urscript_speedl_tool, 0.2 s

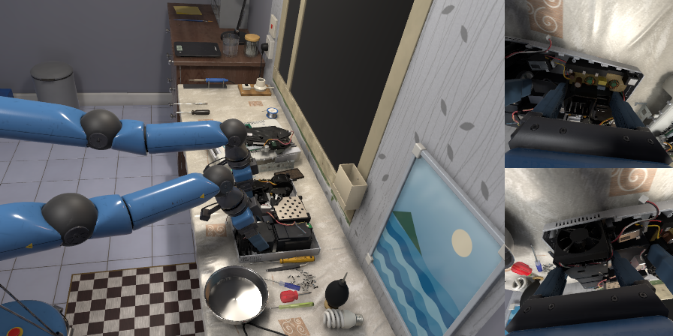R 96 777 711, 52 85 10, -20 0 98, 80. L 62 774 860, 25 97 6, -20 -1 98, 83. Camera 1550, 6 62 78, 99 -10 0

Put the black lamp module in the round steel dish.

speedl(in_tool([-0.039, 0.000, -0.059, 0.00, 0.00, 0.00]), a=5) # right
rq_move(64) # right
speedl(in_tool([0.003, -0.002, 0.009, 0.00, 0.00, 0.00]), a=5) # left
rq_move(58) # left
